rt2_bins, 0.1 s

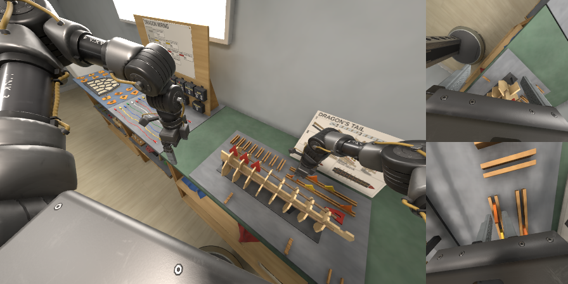R 627 -257 53, 0 0 -100, 94 -34 0, 22. L 401 260 323, 0 0 -100, 99 16 0, 110. Base. Camera 125 27 728, 63 23 -74, 34 -94 0

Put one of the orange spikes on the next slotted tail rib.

0 128 128 128 128 128 128 248 128 128 128 128 128 128 0 128 128 128
